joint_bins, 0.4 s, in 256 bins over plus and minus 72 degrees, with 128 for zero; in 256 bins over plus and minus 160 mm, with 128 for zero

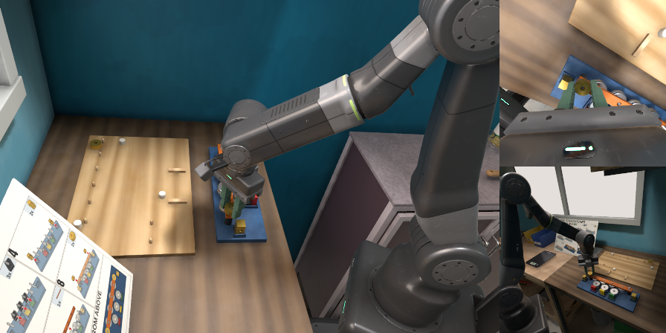R joints -12 31 100 0 49 127, 482 25 920, 0 0 -100, 91 -42 0, 28. Torso joints 443. Base. Camera 335 555 1509, 18 -75 -64, -92 -36 17

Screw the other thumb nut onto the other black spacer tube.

128 127 127 128 129 128 88 128 128 128 128
